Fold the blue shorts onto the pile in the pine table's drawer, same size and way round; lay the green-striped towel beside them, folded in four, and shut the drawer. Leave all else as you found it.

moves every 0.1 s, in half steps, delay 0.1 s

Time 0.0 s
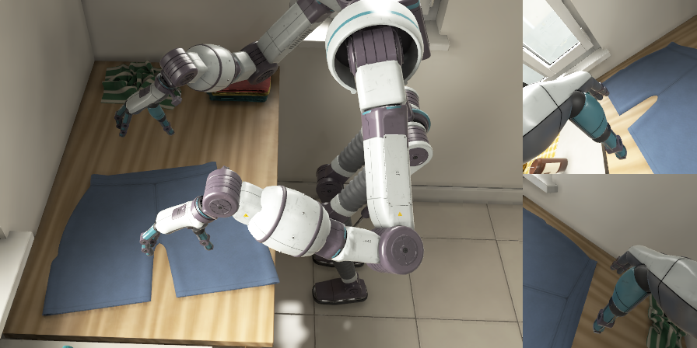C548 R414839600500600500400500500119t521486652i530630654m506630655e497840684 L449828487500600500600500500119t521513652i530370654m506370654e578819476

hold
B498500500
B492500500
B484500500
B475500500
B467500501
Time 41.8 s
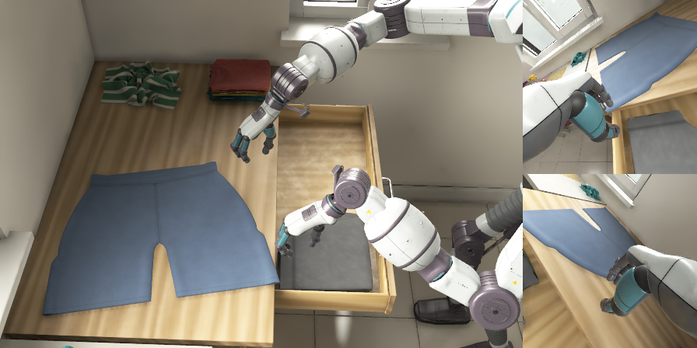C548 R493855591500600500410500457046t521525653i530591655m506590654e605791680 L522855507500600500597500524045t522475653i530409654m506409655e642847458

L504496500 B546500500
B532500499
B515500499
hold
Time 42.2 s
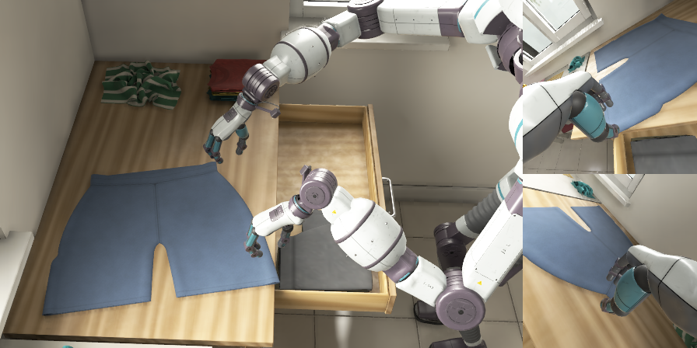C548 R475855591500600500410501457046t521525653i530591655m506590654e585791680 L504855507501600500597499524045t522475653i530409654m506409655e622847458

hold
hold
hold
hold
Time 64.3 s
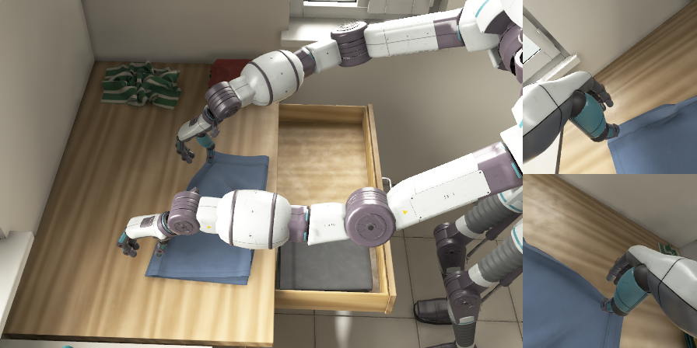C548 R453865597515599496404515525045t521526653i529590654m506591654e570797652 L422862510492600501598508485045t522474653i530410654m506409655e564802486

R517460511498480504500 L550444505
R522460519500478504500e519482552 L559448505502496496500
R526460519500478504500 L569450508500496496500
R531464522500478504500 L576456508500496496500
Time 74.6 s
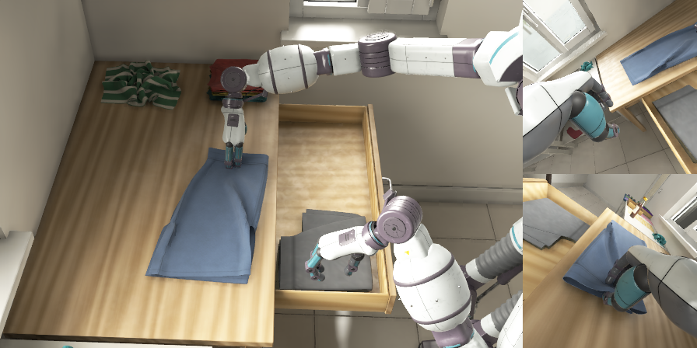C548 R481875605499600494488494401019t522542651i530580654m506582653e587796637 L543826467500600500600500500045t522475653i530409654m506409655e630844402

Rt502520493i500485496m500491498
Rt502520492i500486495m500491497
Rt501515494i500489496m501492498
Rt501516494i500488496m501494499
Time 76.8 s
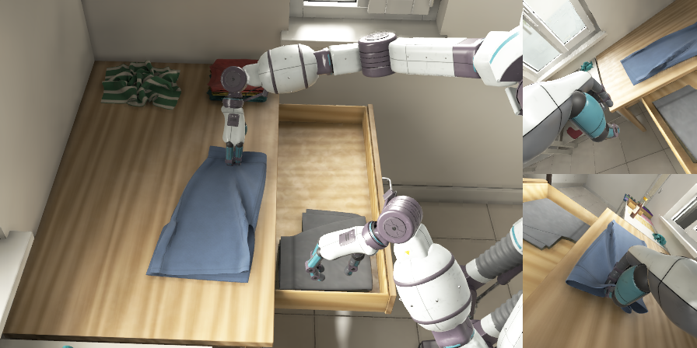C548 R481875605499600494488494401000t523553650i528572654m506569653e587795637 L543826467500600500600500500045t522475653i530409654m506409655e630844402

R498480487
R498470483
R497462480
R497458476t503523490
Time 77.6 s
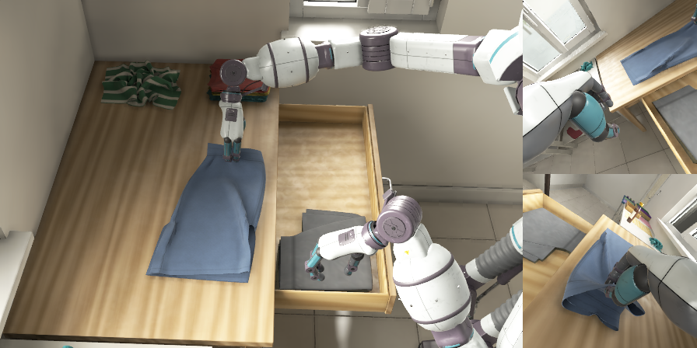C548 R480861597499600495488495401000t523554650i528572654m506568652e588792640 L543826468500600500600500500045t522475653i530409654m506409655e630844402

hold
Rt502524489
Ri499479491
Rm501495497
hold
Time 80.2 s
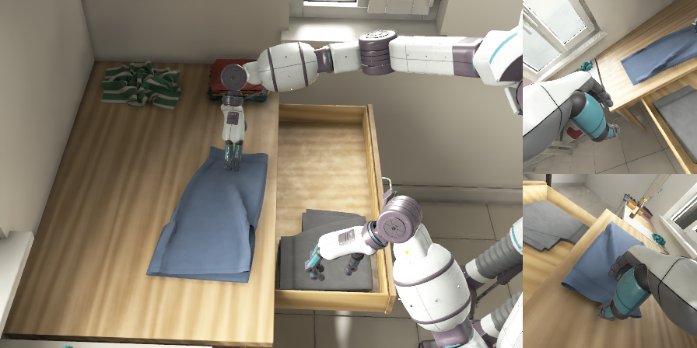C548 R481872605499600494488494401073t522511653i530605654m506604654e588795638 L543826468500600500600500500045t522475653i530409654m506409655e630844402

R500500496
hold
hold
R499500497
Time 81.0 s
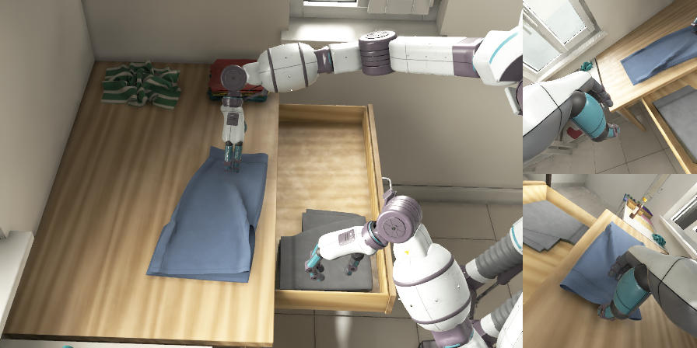C548 R481872604499600494488494401073t522511653i530604654m506604654e588795638 L543826468500600500600500500045t522475653i530409654m506409655e630844402

R500500496
hold
R501498498
R501498498
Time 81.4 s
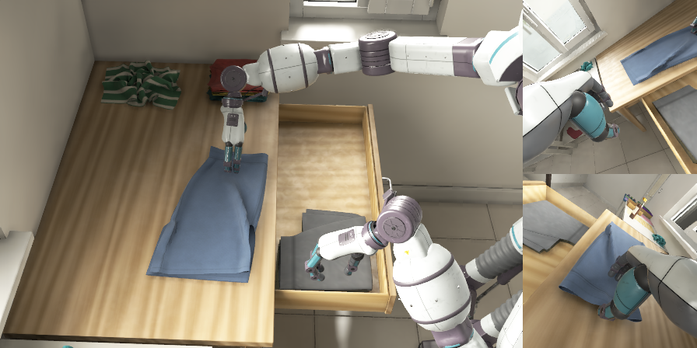C548 R481872603499600494488494401073t522511653i530604654m506604654e588795638 L543826468500600500600500500045t522475653i530409654m506409655e630844402

hold
R499506497
R498512499
R500518500
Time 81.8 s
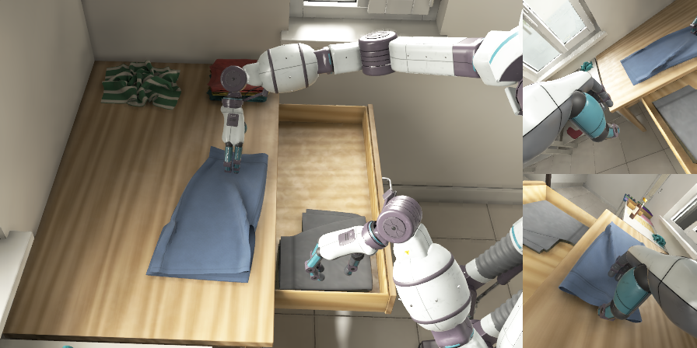C548 R481873602499600494488494401073t522511653i530604654m506604654e588795638 L543826468500600500600500500045t522475653i530409654m506409655e630844402

R500520500
R500516500
R500510500
Rt499501500
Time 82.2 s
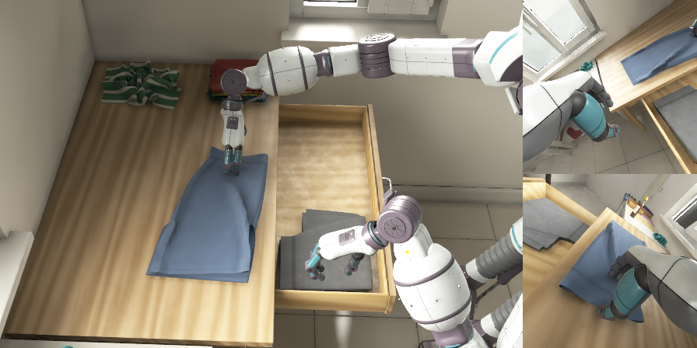C548 R481875602499600495488495401073t522511653i530604654m506604654e587796636 L543826468500600500600500500045t522475653i530409654m506409655e630844402

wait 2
R501510498t500502500i500499500
Rt500511500i500494500m500497500
R500510496t501523498i500486499m500493499
R499510493t502535495i500479498m500489499
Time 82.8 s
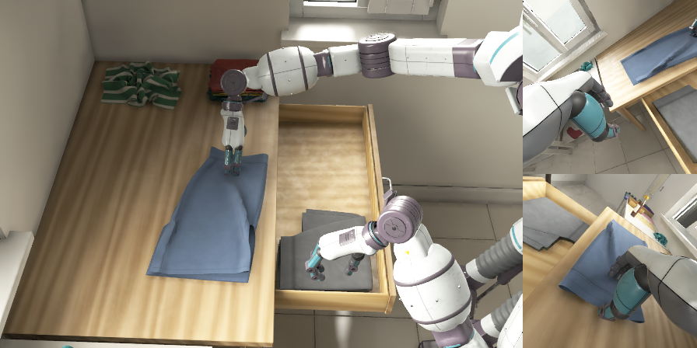C548 R481875602499600496488495401072t522511653i530603655m506604654e587796636 L543826468500600500600500500045t522475653i530409654m506409655e630844402

R499510493t502533493i500479496m500487498
R498508495t501521495i500484497m500488499
R499506497t500506500i500490499m500491500
R502504496t500498502i500495500
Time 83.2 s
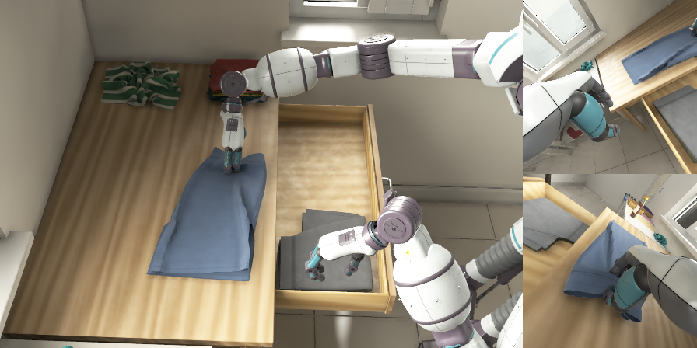C548 R480876601499600494488494401020t523546648i530583652m506590652e587797635 L543826467500600500600500500045t522475653i530409654m506409655e630844402

R502506496t499493503i500500501m500499501
R500506496t499489503i500504501
R500506496t499484503i500509502m500504501
R499506493t499489502i500506502m500501501
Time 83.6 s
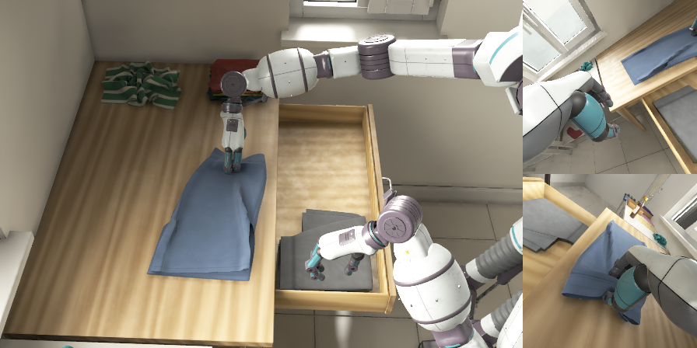C548 R480875600499600494488494401024t522539651i530581653m506586653e587797635 L543826468500600500600500500045t522475653i530409654m506409655e630844402

Rt499490501i500505501m500501501
R501508494t499497501i500501501
R500508496i500501500
R499508493t500508499i500496499m500498500
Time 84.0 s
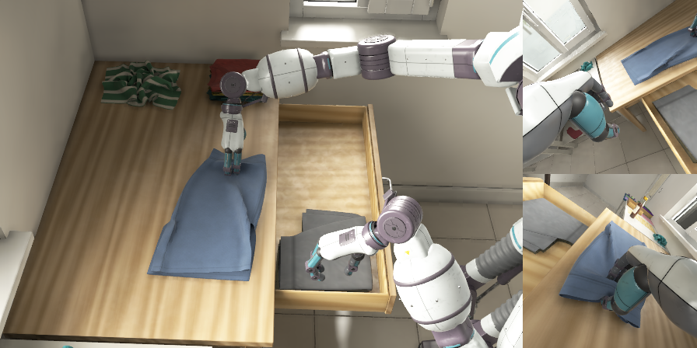C548 R480875599499600494488494401036t522530653i530586654m506587654e587797635 L543826467500600500600500500045t522475653i530409654m506409655e630844402

R499510493t501520495i500489497m500495498
R499510493t503530491i500482495m500491497
R499508493t503527491i500483495m501491497
R500506496m501493499
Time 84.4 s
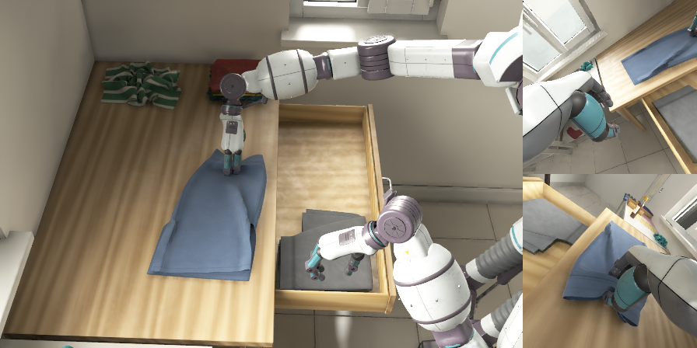C548 R480875598499600494488494401013t522546649i530577652m506582652e587797635 L543826468500600500600500500045t522475653i530409654m506409655e630844402

R501504494t502516494i500487496m500494499
R501506494t502517494i500486496
R499506493i499485496m500494499
R499506493t502519493i499485495m500494498
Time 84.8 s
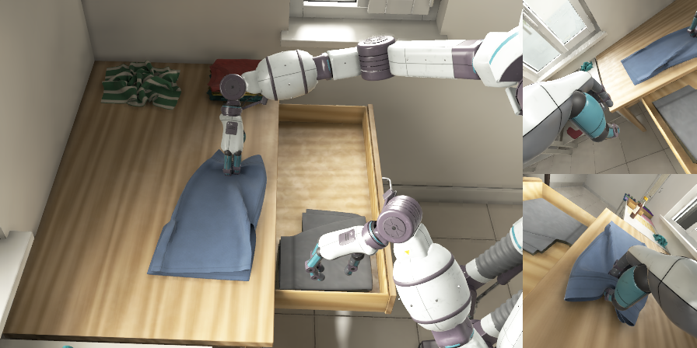C548 R480875597499600494488494401007t523549649i530576652m506578652e587797635 L543826468500600500600500500045t522475653i530409654m506409655e630844402

R499506493i499484495m500493498
R499506493t502520492i500483495
R499508493t502521492m501493498
R499508493i500483494m501493498
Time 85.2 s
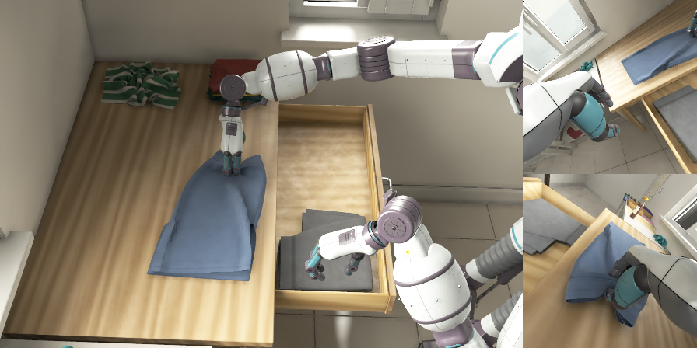C548 R480875596499600494488494401006t523549650i530575653m505576652e587797634 L543826468500600500600500500045t522475653i530409654m506409655e630844402

R499508493t502522491i499483494m501493498
Rt502523491i499482494m500492498
R500508496
Ri500482493m500492497
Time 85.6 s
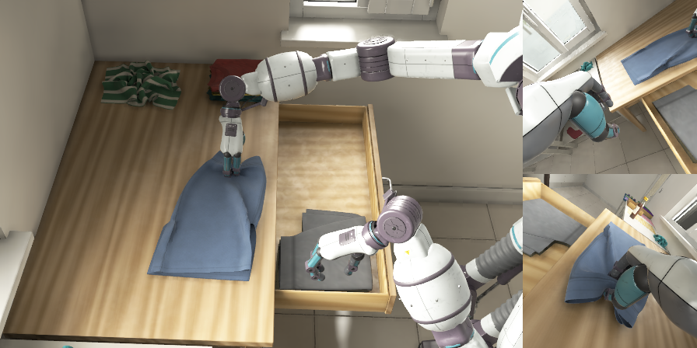C548 R480875595499600494488494401006t523548650i530574654m506575653e586797634 L543826468500600500600500500045t522475653i530409654m506409655e630844402

Rt502525490i499481493m500492497
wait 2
Rm501492496
R500506496i501480492e497494501
R499498493t503526489e498492504
R498488487i500480492e497492505
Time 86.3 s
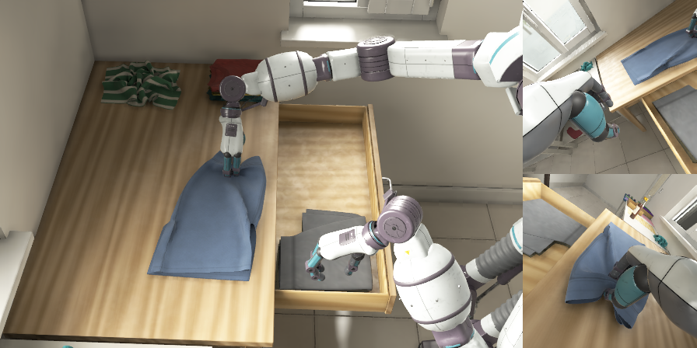C548 R480875594499600494488494401005t523548651i529574654m506574653e586797634 L543826468500600500600500500045t522475653i530409654m506409655e630844402

R499478481
R498464478m500492497
R498460478
R497456476
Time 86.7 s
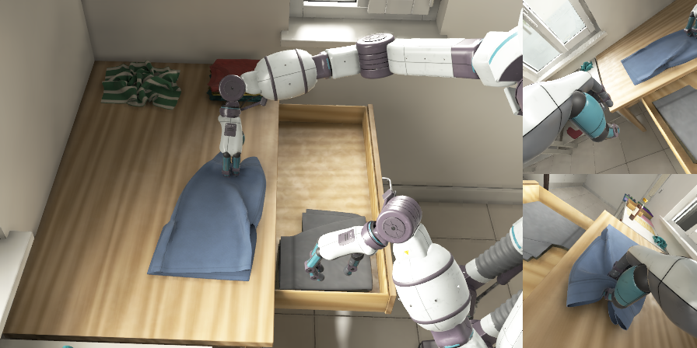C548 R479871591499600495488494401005t523549651i530574654m506574653e586795636 L543826468500600500600500500045t522475653i530409654m506409655e629844402

R498452471m501491496
R497458476
R498478487
R499494497
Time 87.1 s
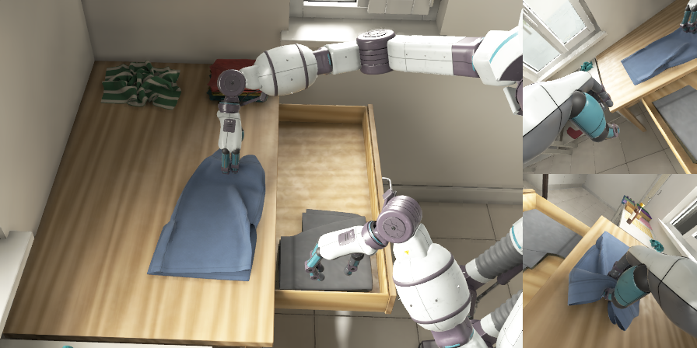C548 R479862586499600495488495401005t523549651i530574654m506573653e586793637 L543826468500600500600500500045t522475653i530409654m506409655e630844402

hold
hold
hold
hold
R499490490
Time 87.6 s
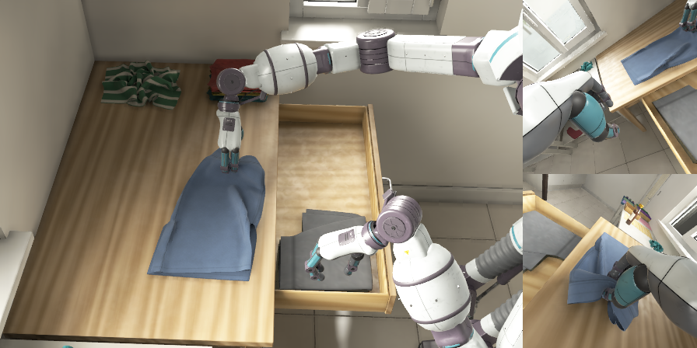C548 R479861586499600494488494401005t523549651i530574654m506573653e586793637 L543826468500600500600500500045t522475653i530409654m506409655e630844402

R495480484
R495470477
R495468477
R495462472
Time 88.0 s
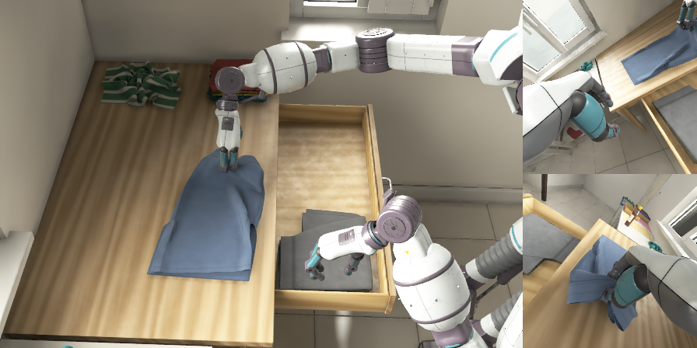C548 R478857582499600494488494401005t523549651i530574654m506573653e585792637 L543826468500600500600500500045t522475653i530409654m506409655e630844402

R492458468e486480497
R492456466501500498500
R492456461503500499500
R493456455505500498500
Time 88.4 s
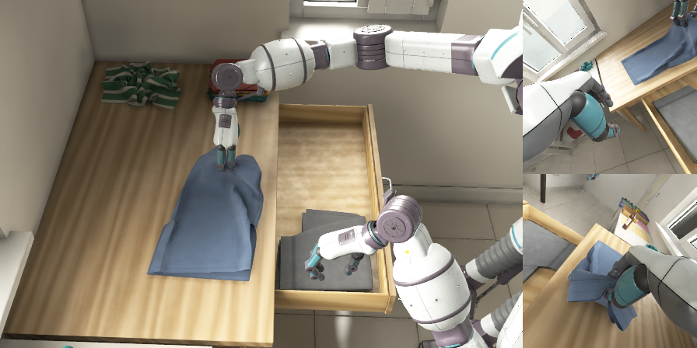C548 R477848576500600495488495401005t523549651i530574654m506573653e583788636 L543826468500600500600500500045t522475653i530409654m506409655e630844402

R493452450507500499500
R491450445507498499500
R492452441507498499500
R491456433507500499500e469476474
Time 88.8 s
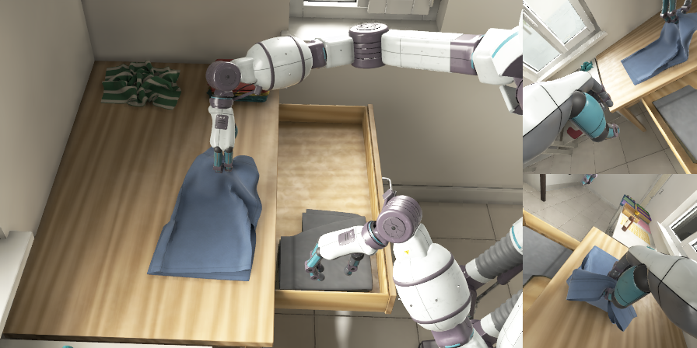C548 R475839566500600500488500401005t523549651i530574654m506573653e578785633 L543826468500600500600500500045t522475653i530409654m506409655e630844402

R491460429507500499500e468476471
R490468426507500499500e466480466
R490476426507500499500e466486458
R490488423507500499500e466490454
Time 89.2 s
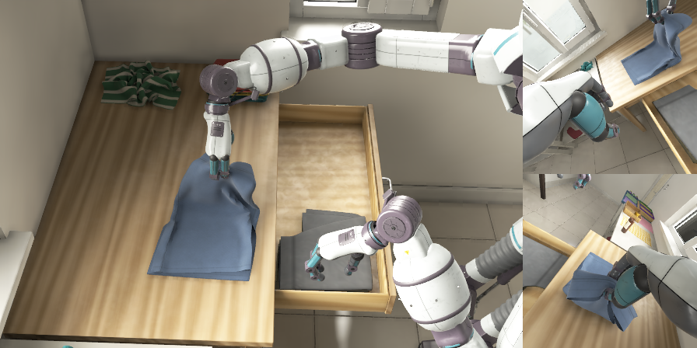C548 R473832552501600505488505401005t523548651i530574654m506573653e572780627 L543826468500600500600500500045t522475653i530409654m506409655e630844402

R490498423507500499500e467492452
R491516424508500498500
R490524426509500500500
R491536429507500499500
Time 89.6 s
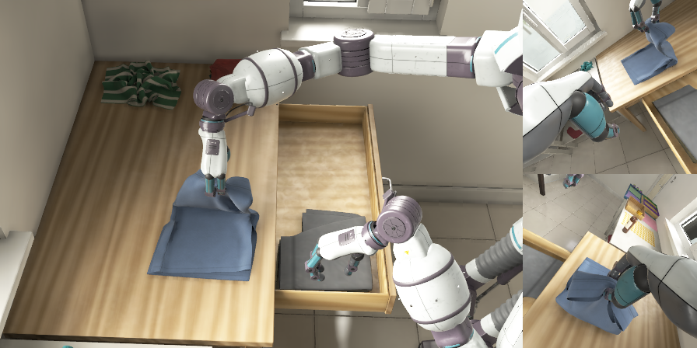C548 R471832537502599511488511401005t523548651i530574654m506573653e565779617 L543826468500600500600500500045t522475653i530409654m506409655e630845402

R492544432507500499500
R493548434507500499500
R492550436509500500500
R494554440509500500500
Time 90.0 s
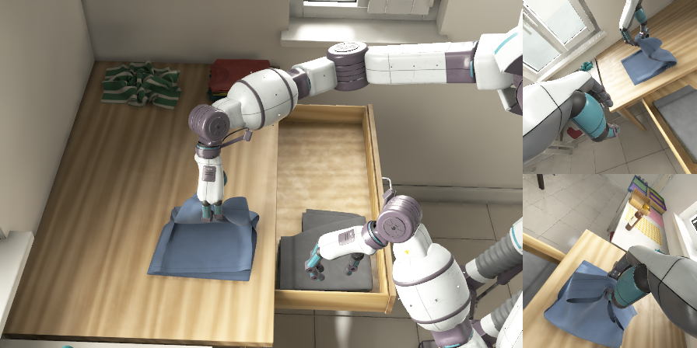C548 R470841524503599516488516402005t523548651i530574654m506573653e561781605 L543826468500600500600500500045t522475653i530409654m506409655e629844402

R492550443509500500500e484506443
R493548446507500499500e484504443
R492544448506500501500e486506442 Le498496495
R497546452506500501500i499480492
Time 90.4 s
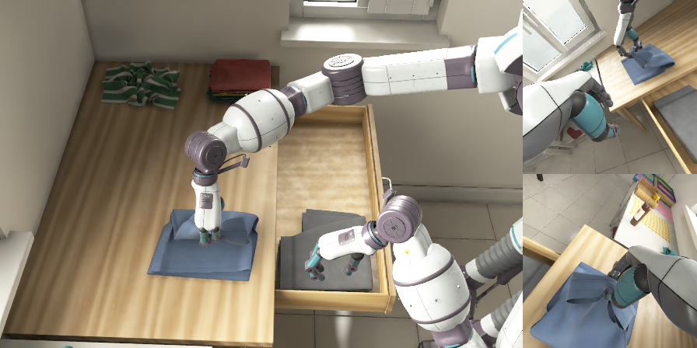C548 R468852513503598522488522403005t523548651i530573654m506573653e557783592 L543826468500600500600500500045t522475653i530409654m506409655e629845402

R495544459509500500500
R495544463509500500500
R494540465509500500500
R497538469509500500500t502527489
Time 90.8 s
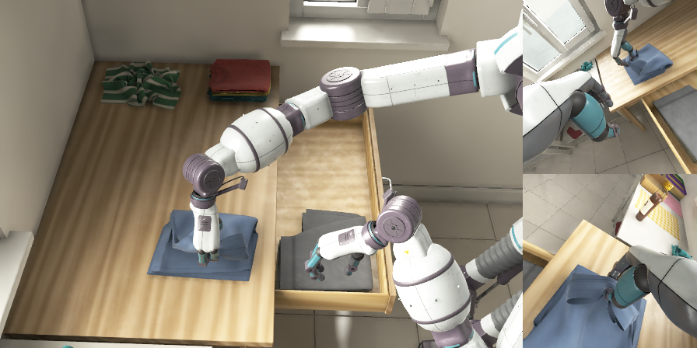C548 R468861505504596527488527405005t523548651i530573654m506573653e555785580 L543826468500600500600500500045t522475653i530409654m506409655e629844401

R498536471507500499500
R497534476507500499500i499480492
R497528480507500499500
R498516487
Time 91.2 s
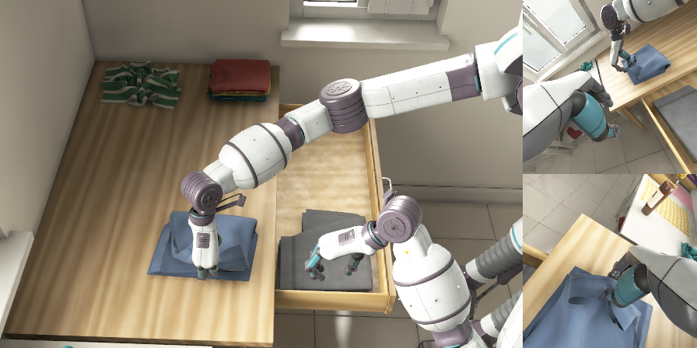C548 R467868499505595532489533406005t523548652i529573654m506573653e555787570 L543826468500600500600500500045t522475653i530409654m506409655e629844401

Ri500479492
hold
Rm500491497
R500500500502500501500t502528488
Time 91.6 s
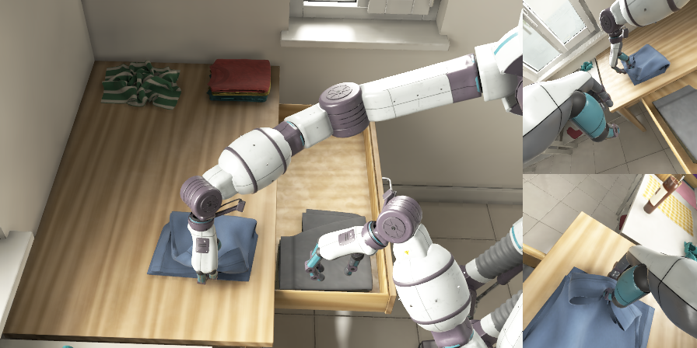C548 R467869498505594533489534407005t523548652i530573654m506573653e554787566 L543826468500600500600500500045t522475653i530409654m506409655e629844401

hold
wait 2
Rm501491496
hold
hold
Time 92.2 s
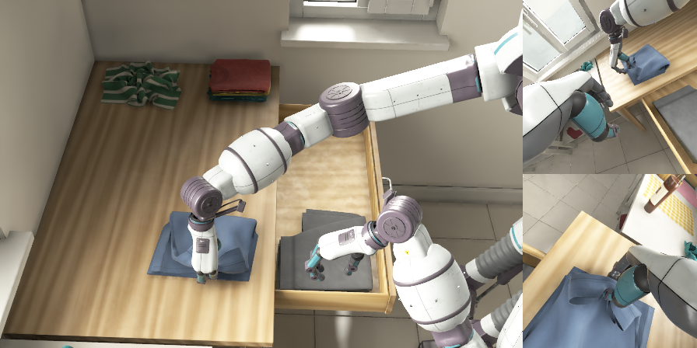C548 R467869498504594534489534407004t523548652i530573654m506572654e554787566 L543826468500600500600500500045t522475653i530409654m506409655e629844401

hold
R498500495496500500500t502526489i499481492m500493496
R499500490490500501500t500510496i500492497m500500499
R499502486487500502500t499491500i500507499m500510500
R499502486487500502500t499483501i501512500m500513501
R499502481486500501500t499482502i500513501m500512501
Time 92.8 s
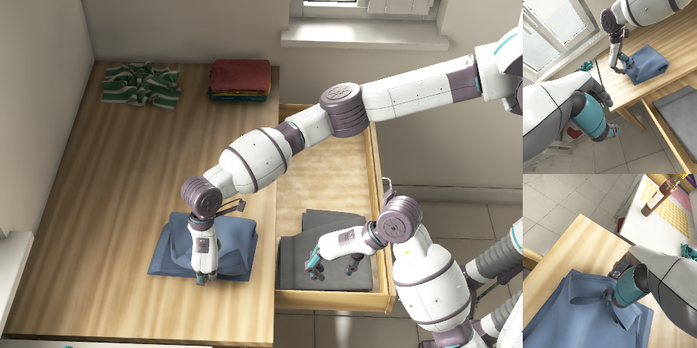C548 R467869497503596529488529405009t522546652i530574654m506576654e555788567 L543826468500600500600500500045t522475653i530409654m506409655e629844401

R499502481483500502500t499487501i500509501m500506501
R497504480482500504500t500496500i500502500m500501500
R495502479480500503500t500501500
R497504476478500502500
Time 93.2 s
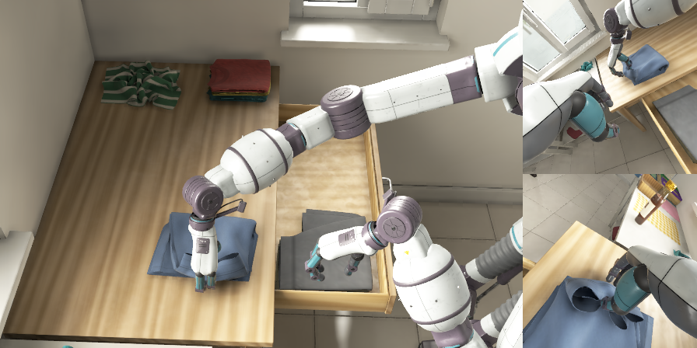C548 R466870492502598518488519402038t521528653i530587654m505587655e556791568 L543826467500600500600500500045t522475653i530409654m506409655e629844401

R497504473476500503500e509518505
R497504473475500504500
R497502473475500504500
R498504471480500503500
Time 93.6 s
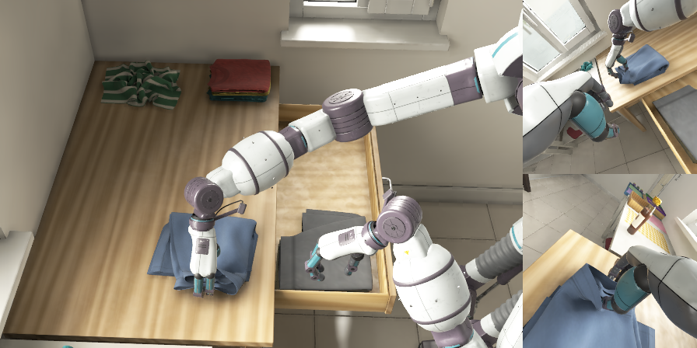C548 R465870486500600503488503401036t521530653i530586654m505586655e558795569 L543826468500600500600500500045t522475653i530409654m506409655e629844401

R495500468485500503500
R496498466
R498502467
R495500468500500500500
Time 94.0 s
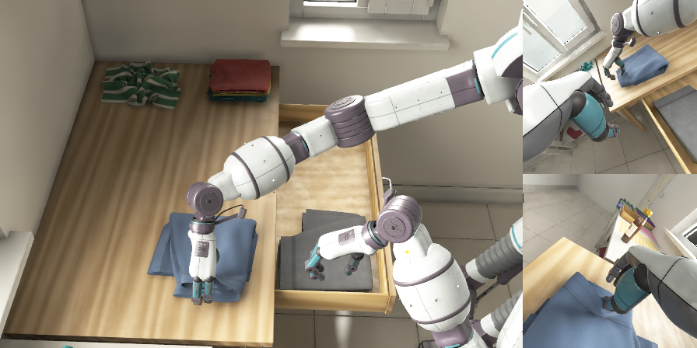C548 R465871480499600491488491401036t521530653i530586654m505586655e559798566 L543826468500600500600500500045t522475653i530409654m506409655e629844401

R497498469t500498500i500501501m500502500
R497486476t500494499i500505500m500505500
R500470484t500490499i500508500m500508500
R500454491t501488499i500510500m500510500
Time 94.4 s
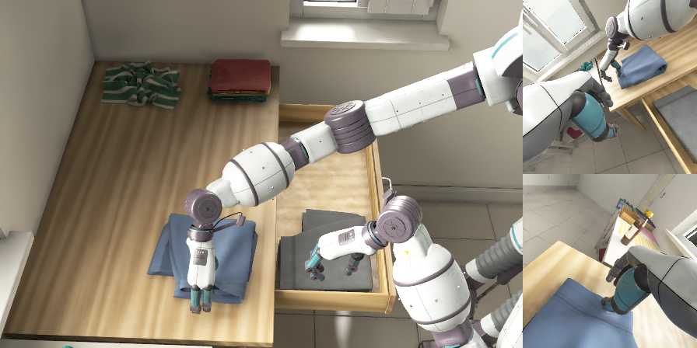C548 R464870474499600492488492401042t521526653i530588655m505588655e558797560 L543826468500600500600500500045t522475653i530409654m506409655e629844401

R502448496t500492500
R503442499503500499500t500498501e488474525
R503438506e489470533
R505434519
